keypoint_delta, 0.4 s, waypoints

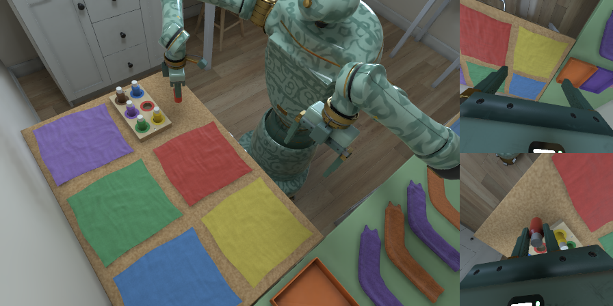R -102 743 704, 1 100 -1, 16 -1 -99, 28. L 248 552 348, -15 98 -15, 69 0 -72, 110. Base. Camera 1636, 9 85 52, 99 -11 0

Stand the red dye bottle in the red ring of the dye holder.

R407502496499501496498501504 L500500500 B500500500
